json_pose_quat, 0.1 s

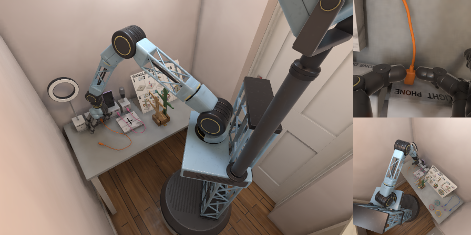R 773 -170 837, 7 -5 -100, 59 81 0, 13, tips 0 -21 157, 30 95 176, 0 15 160, -30 94 176. Camera 182 620 1902, 6 -66 -74, -98 -16 7
{"arm": {"position": [0.773, -0.170, 0.837], "rotation": [0.042, 0.308, 0.950, -0.011], "gripper": 0.013, "thumb": [0.000, -0.021, 0.157], "index": [0.030, 0.095, 0.176], "middle": [0.000, 0.015, 0.160], "ring": [-0.030, 0.094, 0.176]}}

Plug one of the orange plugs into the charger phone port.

{"arm": {"position": [0.765, -0.162, 0.843], "rotation": [0.040, 0.306, 0.951, -0.011], "gripper": 0.014, "thumb": [0.000, -0.022, 0.156], "middle": [0.000, 0.016, 0.160]}}
